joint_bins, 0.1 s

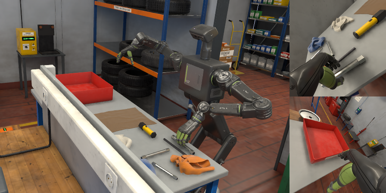R joints 66 105 -41 122 -105 94 -114, 324 -508 1135, 1 0 -100, 65 -76 1, 96, tips 15 -12 123, 21 106 124, 4 106 125, -13 107 122, -28 104 102. L joints 52 80 -78 138 31 -61 70, 363 270 879, 0 0 -100, -100 6 0, 34, tips 15 -23 124, 21 -71 125, 4 -72 125, -12 -72 122, -28 -74 109. Torso joints 430. Base. Camera 1355 1311 1670, -52 -77 -36, -84 53 8

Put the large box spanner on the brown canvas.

128 128 127 128 128 127 128 255 128 128 128 128 128 128 128 128 128 128 128 128 128 128 128 132 127 120 126 124 130 131 91 128 128 128 128 128 128 128 128 128 128 128 128 128 128 128 129 128 128 128
